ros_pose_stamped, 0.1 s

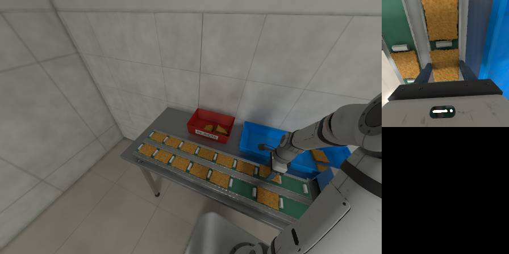R 457 2 83, -1 0 -100, 99 10 -1, 69. Base. Head 29 44. Camera -5 191 686, 63 36 -69, 49 -87 0
pose: {position: {x: 0.4575, y: 0.0016, z: 0.0832}, orientation: {x: -0.669, y: -0.743, z: 0.002, w: 0.003}}
gripper: {position: 0.0694}
base: {forward: 0.0000, left: 0.0000, turn_left: 0.000}
head: {pan: 0.514, tilt: 0.761}

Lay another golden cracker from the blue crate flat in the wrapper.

pose: {position: {x: 0.4581, y: 0.0008, z: 0.0780}, orientation: {x: -0.669, y: -0.743, z: 0.002, w: 0.003}}
gripper: {position: 0.0674}
